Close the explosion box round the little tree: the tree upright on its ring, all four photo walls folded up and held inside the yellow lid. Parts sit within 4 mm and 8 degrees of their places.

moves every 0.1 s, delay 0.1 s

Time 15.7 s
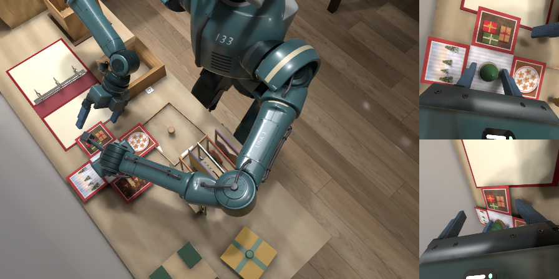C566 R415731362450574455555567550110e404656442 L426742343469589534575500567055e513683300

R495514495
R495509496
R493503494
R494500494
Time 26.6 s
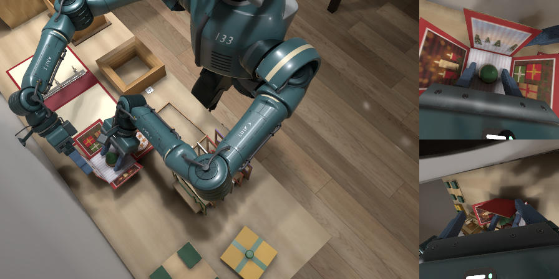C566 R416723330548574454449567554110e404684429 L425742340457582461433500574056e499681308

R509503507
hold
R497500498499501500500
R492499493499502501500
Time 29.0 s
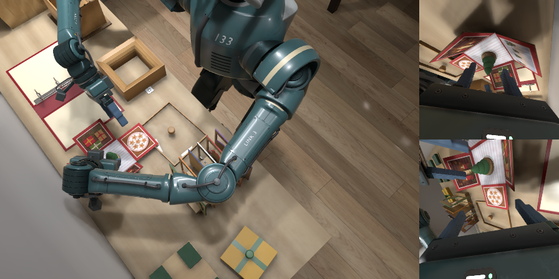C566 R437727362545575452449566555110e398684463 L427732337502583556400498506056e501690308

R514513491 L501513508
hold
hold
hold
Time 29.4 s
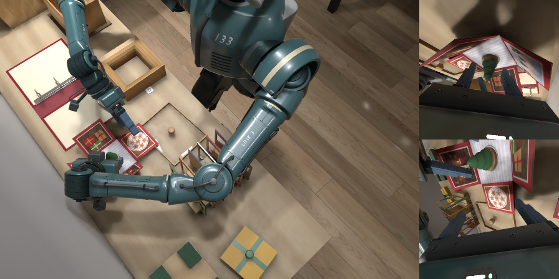C566 R440730360546574451450567554110e398686460 L427735340503582557400500505056e501692308

R500506499 L499507505500499500500
R501513498 L499514511500498500500
R502516497 L500518513
R502513496500500501500 L500516510
R504508495 L500512506
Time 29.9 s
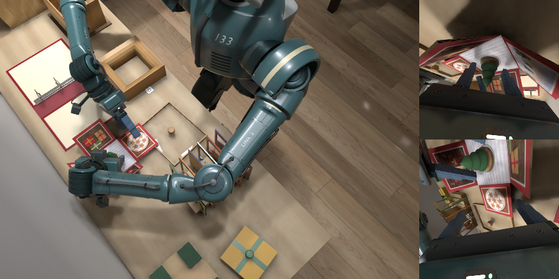C566 R441735359546574451450567554110e399689459 L427740344502582557400500504056e501695309

R505503494 L500507502
R505501494 L500504500
R503500496
R502496499499502501500
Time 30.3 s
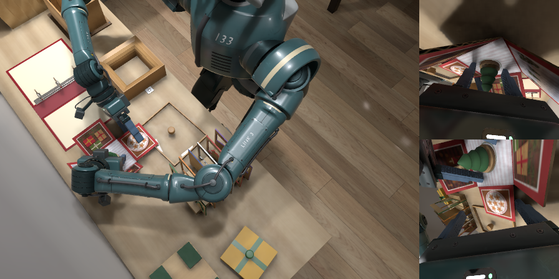C566 R443736356545574451449567554110e399689456 L427742344502582557400500504056e501696309

R502492500498503502500 L500504500
R502487501496504504500
R501482500496506505500
R498477496495507505500e499484503
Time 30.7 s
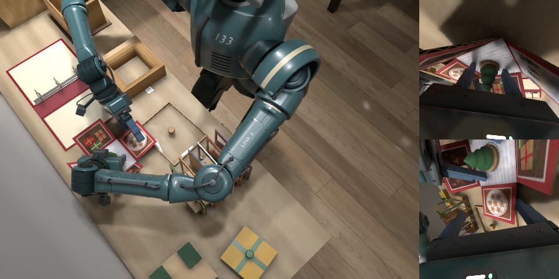C566 R444732357539574446449566554110e398686458 L427742344502582557400500504056e501696309

R493476491495507505500e499483500
R488482486494507505500
R485491483495506505500
R484498483496506505500
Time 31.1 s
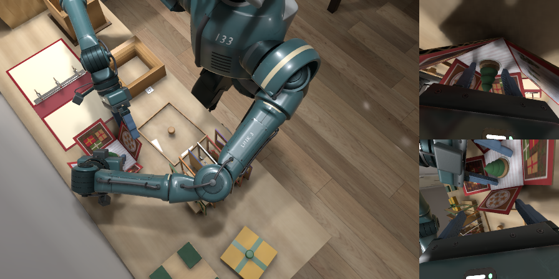C566 R441724353528572437449567554110e398681457 L427742344502582557400500504056e501696309

R486501486496505504500
R491502491497503503500
R495502496
R498501498
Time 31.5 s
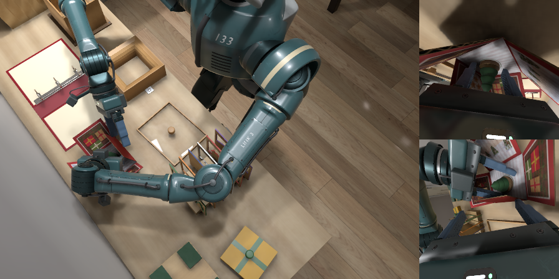C566 R436724348521571432449567554110e398681455 L427742344502582557400500504056e501696309

hold
hold
R504500504501499499500
R508500508502498498500
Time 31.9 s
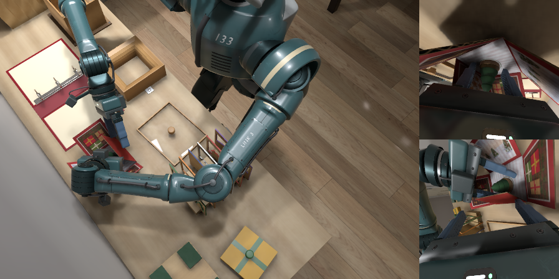C566 R436724347521571432449567554110e398681456 L427742344502582557400500504056e501696309

R511501511503496496500
R512502512504495495500
R512504514504494496500
R510505515504495496500 L500502499
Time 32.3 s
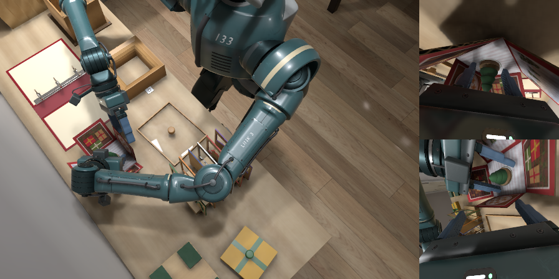C566 R440724352527572436450567555110e398682457 L427742344502582557400500504056e501696309

R503502516503496497500 L499493495
R495495517502496499490 L500481489500500500488
R491486517500494507500 L506470483499500500500
R490480516498491516500 L514466479497499500500
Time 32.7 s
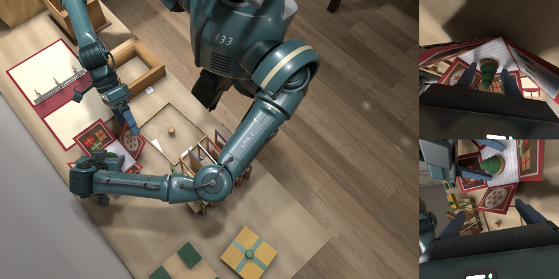C566 R441725358534574442448566554107e398682462 L426739342502582557400500504050e501694309

R488483516496487524500e502478512 L527464478496499500500
R485491519496483529500 L537463478494499499500e535478476
R484503522497480532500 L543463477493499499500
R484512521498479532500 L544465477492499499500
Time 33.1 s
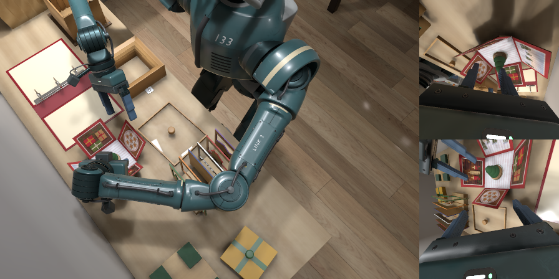C566 R435718367517580443418544536100e399674470 L439722332502586551400501502044e515684299

R484520517499479530500 L546470474491499499500
R485523510500481527500 L548475471490499498500
R490526499500486519500 L550481467488499498500
R495524490500491510500 L550488465486498498500
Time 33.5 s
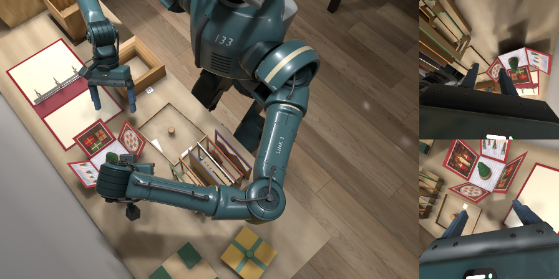C566 R429727373499582443401505509100e399676472 L458710321502592539400502500044e532678293

R498516491500496504500 L550496462485498499500e550491494
R499506496 L550501461484498499500
L550504461483498499500
L551506460482498498500
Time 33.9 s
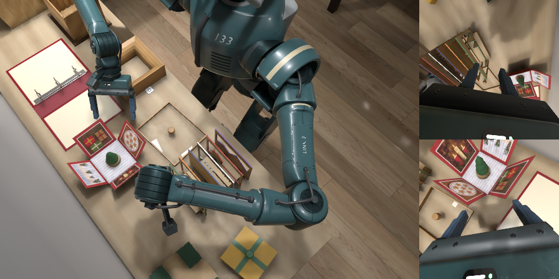C566 R428732370498582443400500503100e399677470 L479708305502599517400503496044e553676292

L550508460483498499500
L550511462483498499500
L550515464483498499500
L549518466484498499500
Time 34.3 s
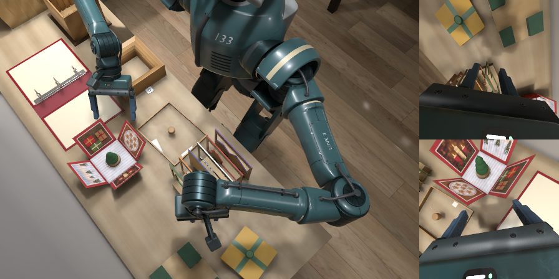C566 R428732370498582443400500503100e399677470 L498712291503600495400502493044e569677295

L548522468485498500500
L545525472486498500500
L538523478488499500500
L527517485491500500500e526501518
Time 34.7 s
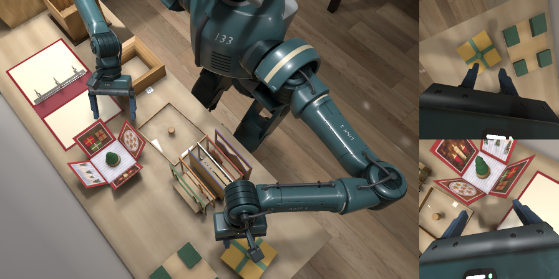C566 R428732370498582443400500503100e399677470 L520722277504596471401501489044e594678307

L515510492e513502509
Le504502502
L500500499
hold
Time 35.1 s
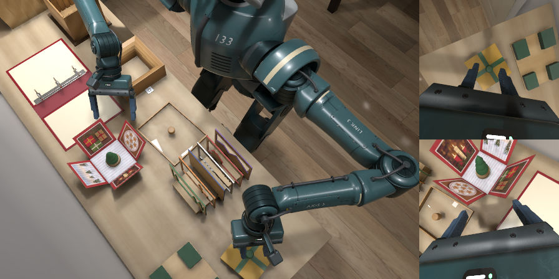C566 R428732370498582443400500503100e399678470 L526725274503594466401500490044e597679310

L499502500
L498511501
L497521502
L497526502
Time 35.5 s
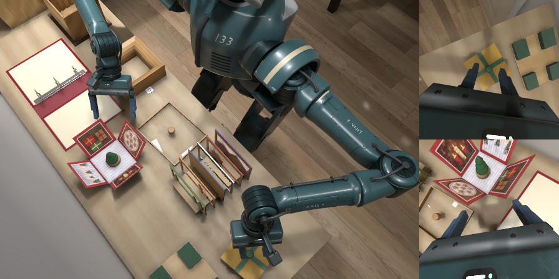C566 R428732370498582443400500504100e399678470 L525728274504594466401500490044e597679309

L497525501500501500500
L498522500
L500518500
L500510500
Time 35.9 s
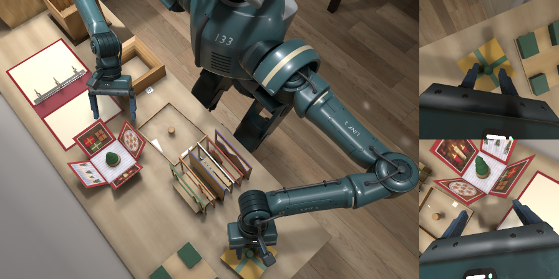C566 R428732370498582443400500504100e399678470 L524738274503594466400500490044e596679309

hold
hold
L500500500500500500470
hold
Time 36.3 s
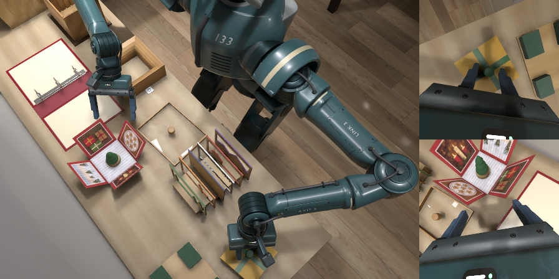C566 R428732370498582443400500504100e399678470 L524740274503594466400500490044e596679309

hold
hold
hold
hold
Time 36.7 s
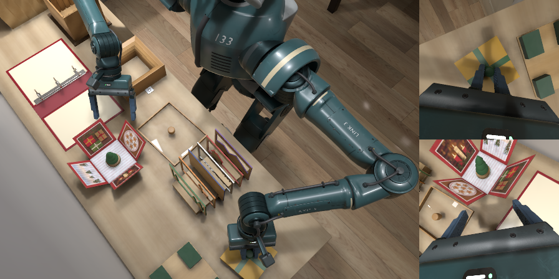C566 R428732370498582443400500504100e399678470 L524740274503594466400500490021e596679309

L500500500500500500493
L500500500500500500504
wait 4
L499486501500501500500
L496471502502503499500
L487460507507511499500
L478457513512519500500
